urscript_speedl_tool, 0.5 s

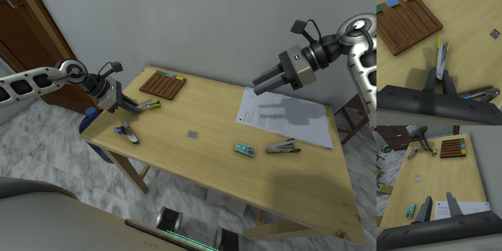R 206 287 369, -70 71 11, 16 0 99, 35. L -193 405 393, 55 82 16, 28 0 -96, 16. Base. Head 18 52. Camera 421, 0 79 61, 100 0 0

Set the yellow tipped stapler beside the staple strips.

speedl(in_tool([0.022, -0.029, 0.052, 0.19, 0.05, 0.53]), a=5) # right
rq_move(180) # right
speedl(in_tool([0.051, 0.010, -0.026, 0.04, 0.07, 0.13]), a=5) # left
rq_move(229) # left
set_base([0.000, 0.000, 0.000])
set_head([0.00, 0.00])
